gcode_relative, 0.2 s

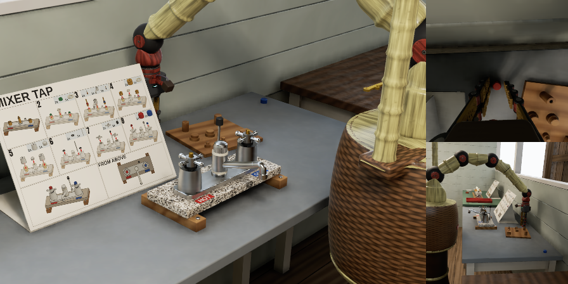R 738 250 24, 0 -1 -100, 18 -98 1, 35. Base. Camera -808 1242 810, 72 -57 -40, -60 -80 4

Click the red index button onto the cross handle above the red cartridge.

G91 G1 X0.3 Y0.8 Z0.7 A0.4 B0.1 C-0.5 S0.4
